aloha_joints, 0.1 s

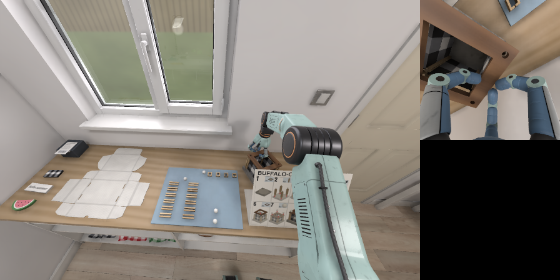R joints 4 54 59 2 60 -30, 644 -41 140, 1 2 -100, 90 43 2, 23, tips 0 -25 133, 11 12 129, -11 12 129. Torso joints 284. Base. Camera 54 215 790, 73 5 -69, 6 -100 0
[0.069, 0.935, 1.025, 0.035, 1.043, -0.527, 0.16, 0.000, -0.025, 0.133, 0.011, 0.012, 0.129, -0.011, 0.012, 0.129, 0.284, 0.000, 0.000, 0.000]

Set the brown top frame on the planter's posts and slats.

[0.069, 0.947, 1.025, 0.034, 1.031, -0.527, 0.06, 0.000, -0.013, 0.126, 0.009, 0.005, 0.125, -0.009, 0.005, 0.125, 0.284, 0.000, 0.000, 0.000]
